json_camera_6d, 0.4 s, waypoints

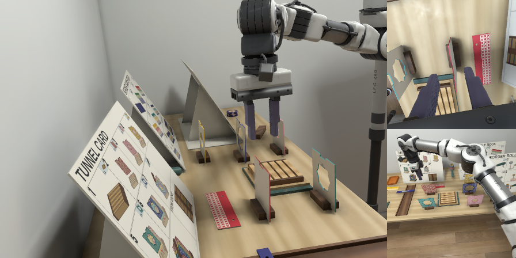R 141 5 762, 10 95 28, -98 15 -15, 36. Base. Camera 1235, -9 -95 -29
{"arm": {"position": [0.141, 0.005, 0.762], "rotation": [0.189, 0.262, -0.947, -0.977, 0.146, -0.154], "gripper": 0.036}, "base": [0.000, 0.000, 0.000]}

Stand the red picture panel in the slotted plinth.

{"arm": {"position": [0.140, 0.023, 0.764], "rotation": [0.128, 0.267, -0.955, -0.988, 0.122, -0.099], "gripper": 0.036}, "base": [0.000, 0.000, 0.000]}
